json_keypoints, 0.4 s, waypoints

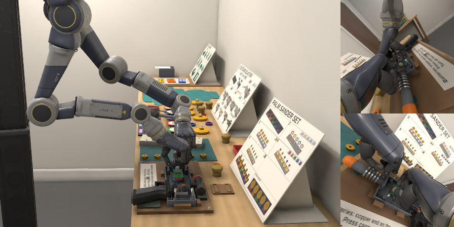R 413 -233 39, 8 -2 -100, 96 -26 8, 2, tips 18 35 106, 18 59 107, 7 44 70, -10 40 64, -22 40 56. L 438 -176 45, -10 -37 -92, 24 89 -39, 0, tips 21 -44 80, 17 -51 125, 6 -44 74, -10 -40 66, -22 -39 59. Base. Camera -35 -1525 614, 30 92 -27, 95 -30 1
{"right": {"points": [403.4, -230.1, 158.6, 402.2, -230.0, 38.1, 423.1, -235.7, 39.9], "thumb": [17.5, 35.0, 106.0], "index": [18.4, 59.5, 107.3], "middle": [6.7, 44.0, 70.3], "ring": [-10.0, 40.5, 63.8], "little": [-21.8, 40.0, 56.5]}, "left": {"points": [449.6, -130.8, 156.2, 440.4, -166.7, 41.6, 435.5, -184.5, 49.3], "thumb": [21.3, -44.2, 80.2], "index": [16.9, -50.6, 125.3], "middle": [6.0, -43.7, 74.3], "ring": [-9.8, -40.1, 65.9], "little": [-22.4, -38.6, 59.5]}, "base": [0.0, 0.0, 0.000]}

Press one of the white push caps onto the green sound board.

{"right": {"points": [404.7, -231.4, 154.2, 401.4, -230.4, 33.6, 425.1, -236.9, 35.4], "thumb": [17.5, 32.2, 106.8], "index": [18.1, 60.8, 107.5], "middle": [5.7, 44.0, 72.6], "ring": [-10.0, 40.5, 66.3], "little": [-21.8, 39.7, 59.0]}, "left": {"points": [447.7, -131.8, 148.2, 438.8, -166.8, 33.4, 433.9, -184.7, 40.9], "thumb": [20.9, -44.3, 80.8], "index": [14.9, -57.8, 126.3], "middle": [5.7, -43.7, 75.5], "ring": [-9.8, -40.1, 65.8], "little": [-22.4, -38.7, 59.7]}}
